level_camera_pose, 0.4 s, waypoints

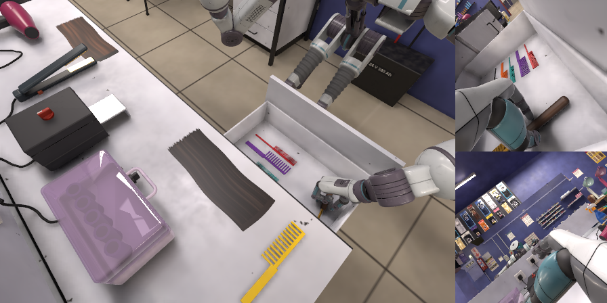R -173 315 787, 6 13 -99, -95 -30 -10, 119, tips 21 -14 152, 30 130 154, 6 130 155. L 350 806 270, 3 98 -21, 79 -15 -59, 13, tips 22 -35 154, 23 -83 155, 8 -54 93. Camera 1429, 1 86 51, 100 -1 0
R457579447506513401405470490119t500500500i500500500m500500500 L587701318503598479579485441013t500500500i500500500m500500500

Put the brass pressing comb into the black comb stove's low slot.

L588702317502598479579486441000t501481495i503518495m500500495
